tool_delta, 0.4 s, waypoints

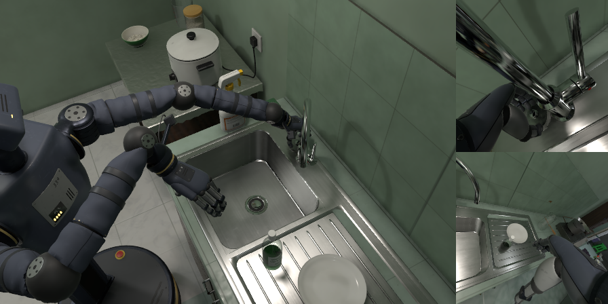R -142 839 554, 0 100 0, 94 0 -33, 96, tips 15 -12 123, 21 106 124, 4 106 125, -13 107 122, -28 104 102. L 166 1191 1019, 0 100 0, -91 0 -42, 39, tips 15 -18 124, 21 -73 126, 4 -72 126, -13 -72 121, -27 -77 110. Camera 1390, -7 77 64, 100 9 0

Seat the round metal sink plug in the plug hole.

R500500500 L499500501500500500484t500493500i500509500m500510500r500508500l500506500
